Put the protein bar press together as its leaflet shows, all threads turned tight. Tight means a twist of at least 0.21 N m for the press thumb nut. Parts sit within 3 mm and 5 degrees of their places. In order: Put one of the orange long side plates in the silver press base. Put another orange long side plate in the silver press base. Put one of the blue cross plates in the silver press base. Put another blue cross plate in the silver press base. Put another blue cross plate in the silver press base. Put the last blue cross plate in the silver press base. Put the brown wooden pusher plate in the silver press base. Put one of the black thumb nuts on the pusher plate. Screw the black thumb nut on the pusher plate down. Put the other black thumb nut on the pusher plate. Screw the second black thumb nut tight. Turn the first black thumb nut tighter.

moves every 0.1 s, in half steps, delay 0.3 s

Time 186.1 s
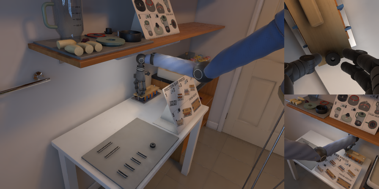C527 R503657577499600501543502410038t500469677i515530678m485530678e590577489

R503496496500508500500t500503499i500497499m500497499
R503496496500546500500t500506497i500496498m500497498
R503496496498590501500t500510495i500493497m500494497
R504496495498614501500t500512495i500492497m500493497
R504494495500618500500t500512495i500491497m500492497
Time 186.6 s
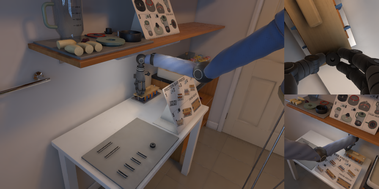C527 R503657576499600501531501405021t500477677i515521678m485521678e590578488

R504494495500618500500t500512496m500493498
R504494495501618502500
R503494494501618502500
R503494494502618499500
R503494494500618500500
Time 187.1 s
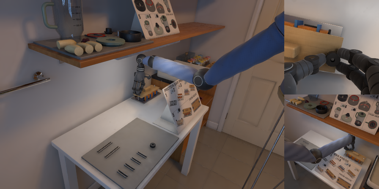C527 R504658577499600500434499425019t500479676i515520677m485520677e589585478

R502494492500618500500
R501494493500620500500
R501494493500620500500
R499494494500618500500
R499494494500618500500e465476503
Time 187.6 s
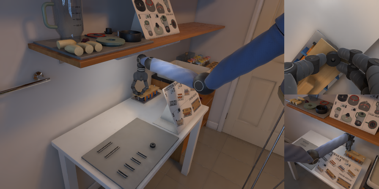C527 R504658576499600500402499522019t500479676i515520678m485520678e588587474

R499494494500618500500
R497494495500618500500
R498494497500618500500
R499494498500620500500
R499494498499620498500
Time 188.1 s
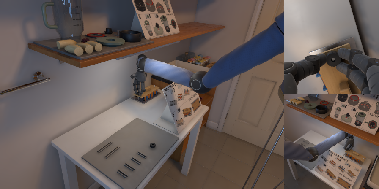C527 R504658575498600501472499596019t500480676i515521678m485520678e581584473

R499494498499610498500
R499494498499570498500
hold
R503494498502506499500
Rt500509497
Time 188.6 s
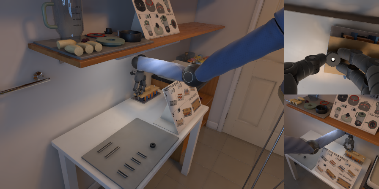C527 R503658575499600501560500580018t500479676i515521678m485520677e570575474

Rt500507498i500493498m500495499
Rt500505498i500495498m500496499
R501492497t500502499i500498499m500499499
R501492497500492500500t500499500i500501500m500501500
R503492498500452500500t500498500i500502500m500502500
R503492498502410499500t500497500i500503500m500503500
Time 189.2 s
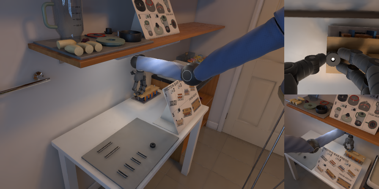C527 R503658575499600501562499578020t500478676i515521678m485520678e570575474

R505492497502388499500t500496500i500504500m500504500
R506494499502382499500t500493500i500506500m500507500
R507494501502382499500m500507500
R504496500500382500500m500504500
R503496498500382500500
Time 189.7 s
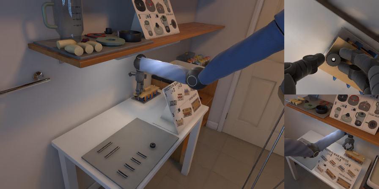C527 R503657575500600501492499600030t500473676i515526678m485525678e580582474

R502496499501382502500
R503496501501382502500
R503494501500382500500
R503496501500382500500
R503496501500382500500
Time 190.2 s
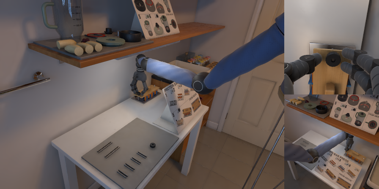C527 R504657575500600502409499542038t500469676i515529678m485529678e587587473

R501496502500382500500
R500494500500382500500
R500494500500384500500e495478528
R499496498500384500500
R499496498500382500500
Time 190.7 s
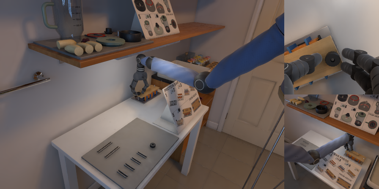C527 R504657576500600502420501440038t500469676i515529678m485529678e590586477

R499494498500382500500
R499494498499384498500
R501494497499392498500
R502494499498430501500
hold
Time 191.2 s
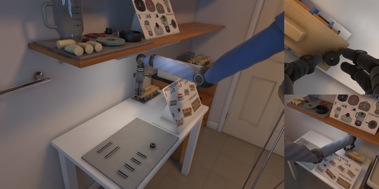C527 R503657576500600502514502401038t500469676i515529678m485529678e590580485

hold
hold
R500496496t500504500i500496500m500496500
R500498496500500500500t500512500i500488500m500488500
Ri500488500
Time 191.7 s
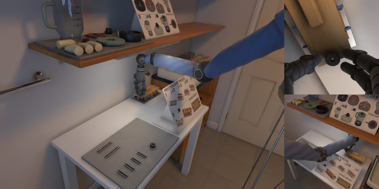C527 R503657576499600501543502410038t500469676i515529678m485529678e590576490

R503496496500508500500t500501500i500499500m500499500e497496502
R503496496500548500500t500503498i500498498m500499499e497510486
R503498496498590501500t500508496i500494497m500495497
R503496496500612500500t500512496i500491497m500492497
R504494495500618500500t500511496
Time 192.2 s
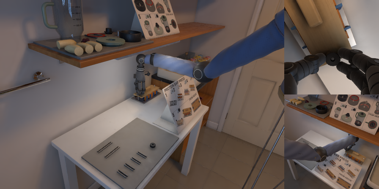C527 R503657576499600501531501405023t500476677i515522678m485522678e590578487

R504494495501620502500t500511496
R503494494501618502500i500492498
R503494494500618500500
R503494494500618500500
R502494492502620499500
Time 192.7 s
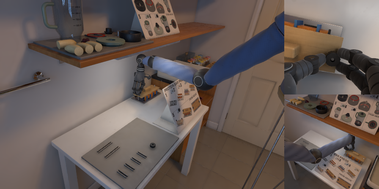C527 R504658576499600500434499425019t500478676i515520677m485519677e589585478

R502496492502618499500
R501496493500618500500
R501494493500618500500
R501494493500618500500
R499496494500618500500
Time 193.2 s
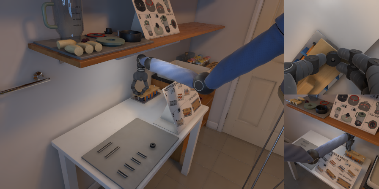C527 R504658576499600500402499522019t500479675i515520678m485520677e587587474

R497496495500618500500e460472506
R497494495500618500500
R497494495500620500500
R498494497500620500500
R499494498499618498500e434442514
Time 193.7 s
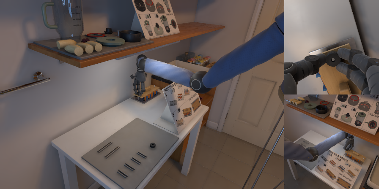C527 R504658575498600501472499596019t500479675i515521678m485520677e581584473

R499494498499610498500t500509497i500490496m500493498
R499494498499572498500
R501494497
R503494496501504497500
hold
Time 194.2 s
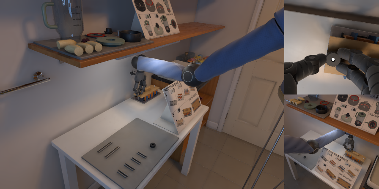C527 R503658575498600501561500579019t500479676i515520678m485519677e569575474

Rt500506498i500494498m500497499
R501492497t500502500i500498500m500499500
Rt500499500i500501500m500501500
R503490496t500498500i500502500m500502500
R503488498t500497500i500503500m500503500
R502474499t500496500i500503500m500504500
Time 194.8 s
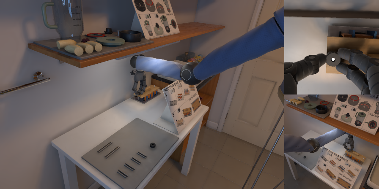C527 R503658575499600501562499578020t500478676i515522678m485520677e569574474

R500460496503500501500t500487500i500512499m500513500
R483460482516492507500t500480501i500519500m500521501
R465468467529482516500i500517500
R455472445539468517500t500489500
R457470435546460518500
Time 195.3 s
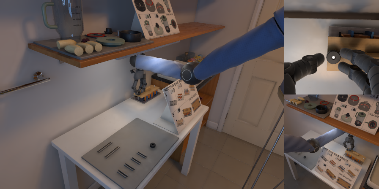C527 R502652575498600503562498579038t500469676i515530678m485529677e571577472

R465468421549450514500
R475466411552444510500
R486462402554436502500
R496462395554430495500
R504466388556426485500
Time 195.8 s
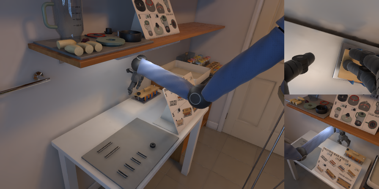C527 R491645560478591534533474591067t500455676i515543678m485544678e581601437

R510472382554422477500
R518478380550422470500
R525484376547422465500
R529490376543424462500
R534496376538428461500
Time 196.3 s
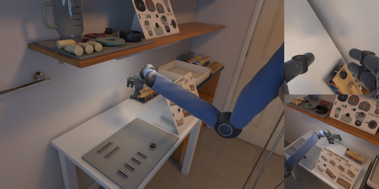C527 R490636532460575552471436571067t500454676i515544678m485544678e615617420

R537500378529438466500
R540504379519448473500
R543508380504464482500
R545514381490482487500
R549522383481494486500
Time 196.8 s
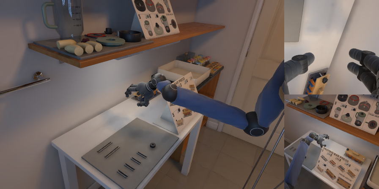C527 R498635500453573549422439515067t500454676i515544678m485544678e649618436

R549528390473496481500
R551534394468498472500
R552536393463498463500
R554538401461500455500
R557544402459500447500
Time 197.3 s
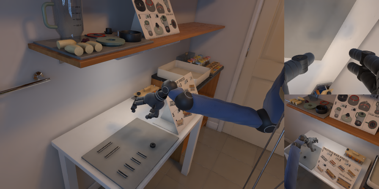C527 R510642471458585533413453511067t500454676i515544678m485544678e658617437

R547548421465500451500
R534554446475500464500
R520548470486500478500
R511532487
R503516498
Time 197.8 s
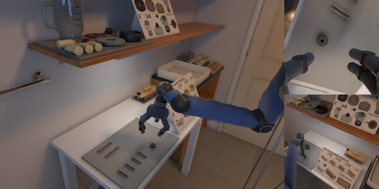C527 R524654447494600504402493519067t500454676i515544678m485544678e649618435

R502506499
hold
hold
hold
hold
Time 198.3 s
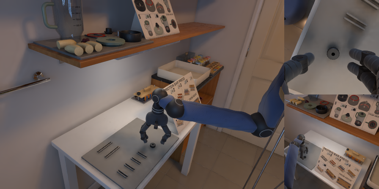C527 R526661444500600500402500519067t500454676i515544678m485544678e648619431

hold
R500498500
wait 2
R501500497t500501500i500499500m500499500
R500510496t500509500i500491500m500491500
R502520495t500512500i500488500m500488500
R502526495t500512500i500488500m500488500
